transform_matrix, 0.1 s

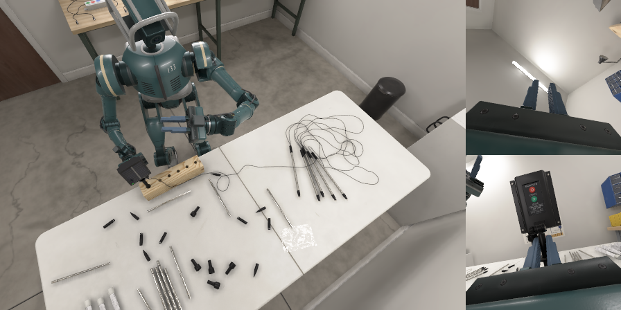R 524 -163 925, 85 33 41, 37 -93 -1, 12. L 530 9 1220, 0 -94 33, 94 -11 -32, 20. Base. Camera 975 74 1770, -46 17 -87, 27 96 4
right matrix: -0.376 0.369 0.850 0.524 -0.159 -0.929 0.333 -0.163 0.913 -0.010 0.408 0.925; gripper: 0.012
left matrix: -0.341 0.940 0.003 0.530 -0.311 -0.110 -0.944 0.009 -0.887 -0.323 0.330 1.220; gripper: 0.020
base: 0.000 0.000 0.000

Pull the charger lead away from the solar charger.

right matrix: -0.376 0.370 0.849 0.525 -0.162 -0.929 0.333 -0.161 0.912 -0.012 0.409 0.923; gripper: 0.000
left matrix: -0.342 0.940 0.003 0.530 -0.311 -0.110 -0.944 0.009 -0.887 -0.324 0.330 1.219
